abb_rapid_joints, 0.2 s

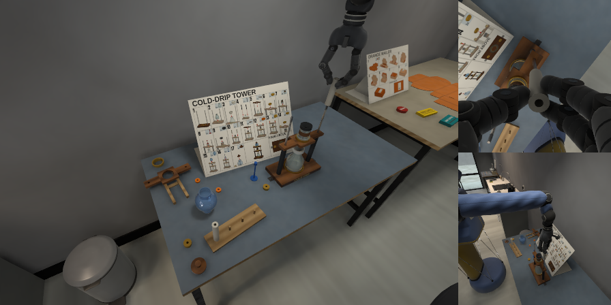R joints 136 45 -140 85 -81 31 -109, 797 -531 438, -3 -2 -100, -68 -73 3, 8, tips 0 -15 176, 15 15 178, -15 16 178. Torso joints 673. Base. Head -10 43. Camera 138 -22 773, 72 -13 -69, -18 -98 0
MoveAbsJ [136.0,45.1,-139.9,85.3,-81.3,31.0,-109.1], vmax, fine, tool0;
g_MoveTo 8.4;
Set_thumb [0.0,-15.4,176.4];
Set_index [15.2,15.1,177.8];
Set_middle [-15.2,15.7,178.2];
Set_torso [672.9];
Set_base [0.0,0.0,0.0];
Set_head [-10.2,43.1];

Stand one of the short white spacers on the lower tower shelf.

MoveAbsJ [135.7,45.3,-139.8,85.4,-81.0,30.7,-108.9], vmax, fine, tool0;
g_MoveTo 0.0;
Set_thumb [0.0,-8.0,173.4];
Set_index [15.2,9.1,175.7];
Set_middle [-15.2,8.6,176.2];
